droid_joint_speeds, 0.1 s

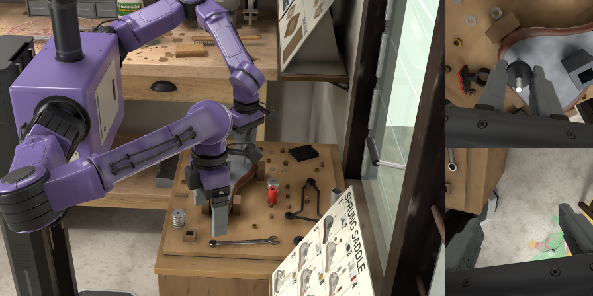R joints 148 78 47 118 64 122 -30, 410 -349 1044, 0 0 -100, 42 -91 0, 94. L joints 115 36 58 108 81 82 -5, 465 126 905, 0 0 -100, -71 -70 0, 30. Torso joints 722. Base. Camera 495 -1299 1793, -5 85 -53, 100 7 1

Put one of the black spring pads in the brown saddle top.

[0.00, 0.01, 0.00, 0.00, 0.00, 0.00, 0.00, 0.00, -0.13, -0.05, -0.04, -0.06, -0.06, -0.12, 0.06, 0.74, 0.000, 0.000, 0.000, 0.00]
